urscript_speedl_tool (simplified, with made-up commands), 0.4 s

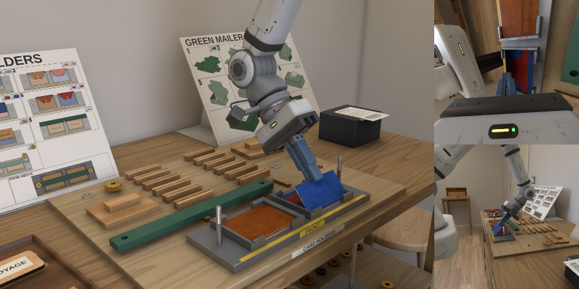R 158 296 681, 43 74 -51, -48 67 57, 0. Base. Camera 1191, -1 33 94, 100 2 0

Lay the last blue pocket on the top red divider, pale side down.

speedl(in_tool([0.000, 0.001, 0.000, 0.00, 0.00, 0.00]), a=5)
rq_move(156)
set_base([0.000, 0.000, 0.000])
